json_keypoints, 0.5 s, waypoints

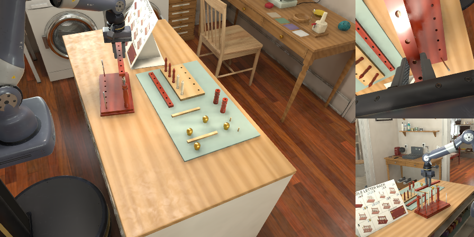R 509 178 212, -1 -2 -100, -98 20 0, 24. Base. Camera 288 -871 891, 31 63 -71, 91 -40 4
{"arm": {"points": [510.0, 179.5, 331.9, 530.4, 173.2, 211.9, 487.8, 181.9, 212.0]}, "base": [0.0, 0.0, 0.000]}

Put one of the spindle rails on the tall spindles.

{"arm": {"points": [509.6, 179.7, 318.1, 519.1, 175.8, 198.1, 499.5, 179.7, 198.1]}}
